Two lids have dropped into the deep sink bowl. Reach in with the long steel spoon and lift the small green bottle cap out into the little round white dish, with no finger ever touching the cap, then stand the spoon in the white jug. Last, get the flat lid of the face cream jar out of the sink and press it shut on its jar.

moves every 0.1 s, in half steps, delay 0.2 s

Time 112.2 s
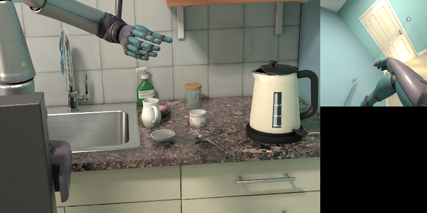C519 R500572579593523471473489404096t515488623i521606624m504606625r487607622l472604602e403530565

hold
Rm500498500
Ri498500500m500481499r500489501l500498501
Ri496500500m500456485r500458494l502476507
Ri495500500m502445462r502437467l506446496
Rm502459456r503449447l507439468
Ri498500500m502482469r502477457l505461455
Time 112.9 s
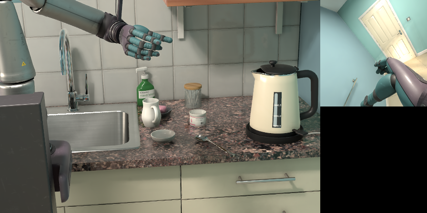C519 R500572579593523471473489404080t515488623i517606624m504561609r488563614l474577609e403530565

Rl501489465
Rm500499494r500500496l500501484
Rt500501500i500499500m500500495r500500495l500501494
R504506504498496502500t500511501i500489501l501500497
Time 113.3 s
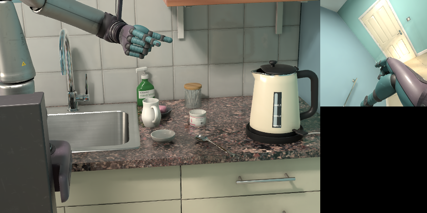C519 R500572579593523471473489404071t515488623i516605624m506543578r490540571l478539563e403530565

R510516514494490506500t500514501i500488501
R517528526488480510500t500514499i499485495
R525538539484472514500t500511493i500486488
R531546545480466516500t500513485i500487483
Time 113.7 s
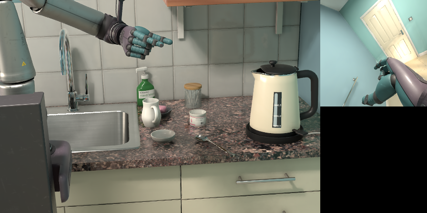C519 R502574581594525475478485404051t515502624i515591624m506544574r490540567l479539560e403530566

R533552549478464518500t500510485i501490488
R533554551478462518500t501511489i501490494
R535554551478462518500t501511495i501490499
R535554551478462518500i501495500
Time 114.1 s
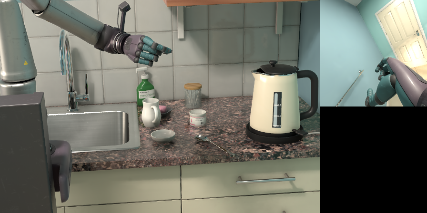C519 R507583590594531490499472404028t516516608i516575608m506544574r490540567l479539560e406529569

R535552551478462520500t501503499i501496500
R535552551478462520500i500498500
R535552551478462520500t500499500
R535552551478462518500t500503500
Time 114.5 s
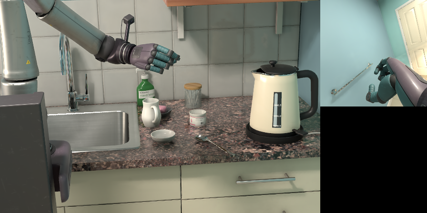C519 R513592599591541506524461411017t517523606i517568608m506544574r490540567l479539560e409530573

R535554553478462518500t499500500i500499500
R537552553478462518500t500505499i501494498m500500499r500501498l500501498
R537552553478462520500t500501500i500499500m500500501r500501500l500500499
R537552551478462520500t501506499i501495498m500500499r500501499l500500499
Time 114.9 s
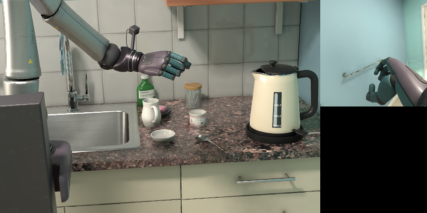C519 R519602609583552519546454425015t517525606i517566608m506543574r490540566l479539560e413530578

R537552551478462520500t501500501i500503501m500500501r500500501l500500501
R537552553478462518500
R537552553478462518500i499503501
R537552553478462518500
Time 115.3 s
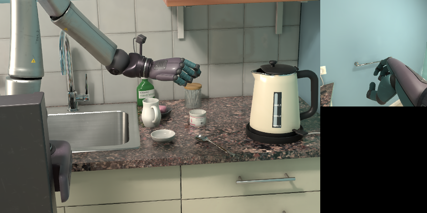C519 R525611618571564529567451443012t518528607i518566608m506543574r490540566l478539559e417531583

R537552553478462518500
R537552553478462518500
R537552553478462518500
R539552555478462520500
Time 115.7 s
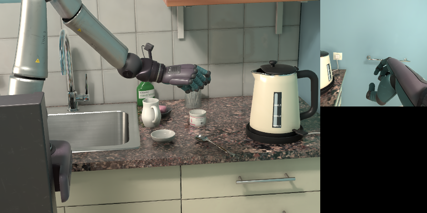C519 R531621628557575534582453467013t518527607i517567608m506543574r490540566l478539560e424533589

R539550555478464520500
R537552555478464518500
R537552555478462518500
R537552555478462518500
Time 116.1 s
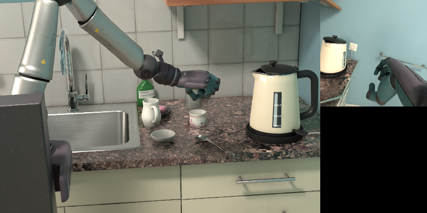C519 R537630638540585533591460491013t518527607i517567608m506543574r490540566l478539560e433537594

R537552555478462518500
R537552555480462518500
R537552555480462518500
R539550555480464518500
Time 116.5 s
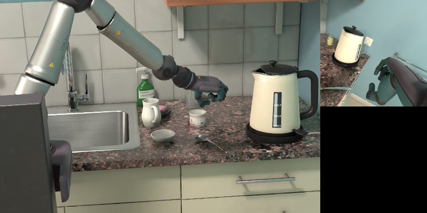C519 R543640647524593529594471517013t518527607i517567608m506543574r490540566l478539560e446542595

R537550557478464518500
R537552557478464518500
R535554557478462518500
R533558551480466516500
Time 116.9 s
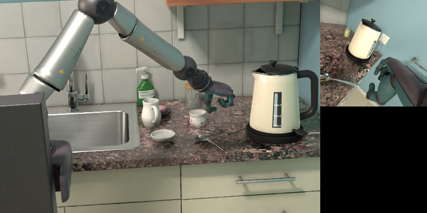C519 R549649657508598519590484540013t518527607i517567608m506543574r490540566l478539560e460552595

R527564545484470514500
R519572534488478510500
R512580522492484508500
R506588512
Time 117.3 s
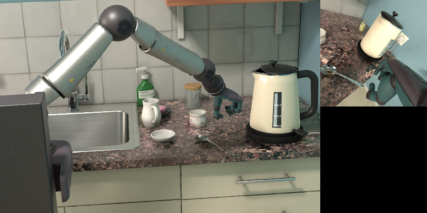C519 R554660664497600509582498557013t518527607i517567608m506543574r490540566l478539560e472565598

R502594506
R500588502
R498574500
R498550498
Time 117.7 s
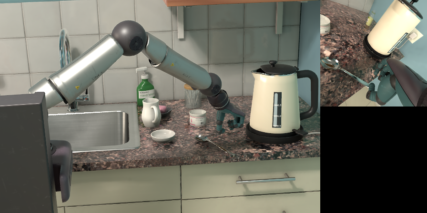C519 R555676666494600507580501560013t518527607i517567608m506543574r490540566l478539560e478575600

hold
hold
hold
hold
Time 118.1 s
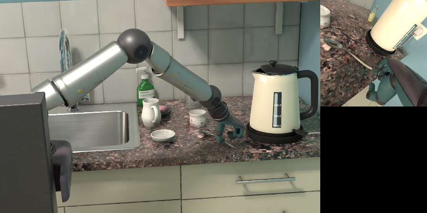C519 R555682666494600507580500560013t518527607i517567608m506543574r490540566l478539560e480579601

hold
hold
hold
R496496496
